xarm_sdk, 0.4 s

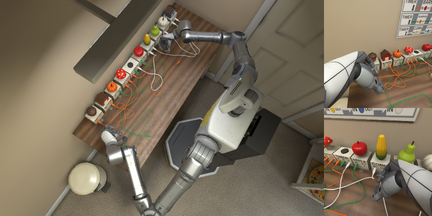R 600 -311 83, -18 52 -84, 98 -2 -22, 4, tips 17 36 122, 19 65 123, 7 47 80, -11 44 71. L 520 336 202, 0 -54 -84, -100 0 0, 5, tips 17 -36 122, 18 -66 124, 7 -47 80, -11 -44 72. Base. Camera 220 455 1513, 11 -27 -96, -84 -54 6
right.set_servo_cartesian([599.8, -310.9, 83.3, -165.3, -30.1, 81.4])
right.set_gripper_position(33)
right.move_thumb(17.3, 36.0, 121.9)
right.move_index(18.9, 65.5, 123.1)
right.move_middle(7.2, 46.9, 80.3)
right.move_ring(-10.5, 43.6, 71.1)
left.set_servo_cartesian([519.7, 336.3, 202.1, 179.9, -33.0, -89.7])
left.set_gripper_position(39)
left.move_thumb(17.2, -35.7, 122.0)
left.move_index(18.2, -66.4, 124.0)
left.move_middle(6.7, -46.8, 79.7)
left.move_ring(-10.7, -43.7, 71.5)
base.move(0.0, 0.0, 0.0)

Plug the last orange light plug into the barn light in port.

right.set_servo_cartesian([584.8, -310.0, 86.8, -166.8, -30.4, 100.5])
right.set_gripper_position(36)
right.move_thumb(17.6, 36.0, 121.8)
right.move_index(18.7, 64.7, 123.1)
right.move_middle(7.1, 47.0, 80.4)
right.move_ring(-10.6, 43.3, 70.6)
left.set_servo_cartesian([519.7, 336.4, 202.1, 180.0, -32.9, -89.7])
left.set_gripper_position(36)
left.move_thumb(17.6, -35.6, 122.0)
left.move_index(18.5, -65.7, 123.9)
left.move_middle(6.5, -47.1, 80.1)
left.move_ring(-10.7, -43.7, 71.2)
